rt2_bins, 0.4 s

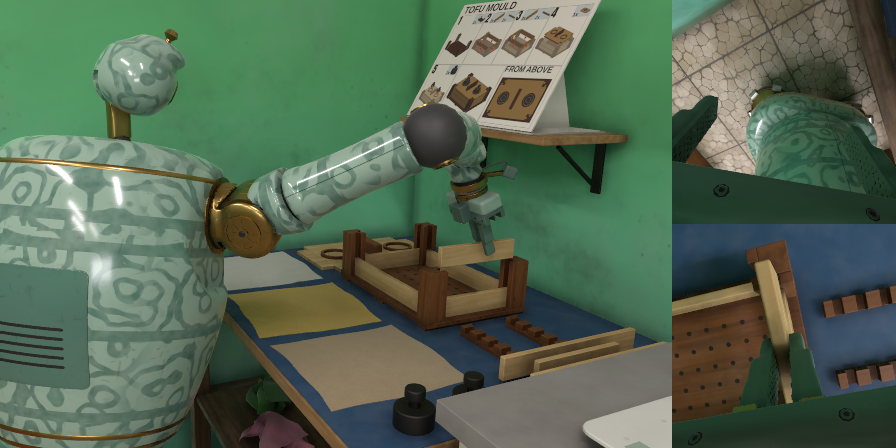R 439 -606 970, 24 -28 -93, -77 -64 0, 11. L 325 165 638, 0 0 -100, 0 -100 0, 110. Base. Camera -833 -595 1307, 95 22 -23, 23 -97 2

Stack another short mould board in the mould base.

0 128 128 123 127 129 128 254 128 128 128 128 128 128 0 128 128 128
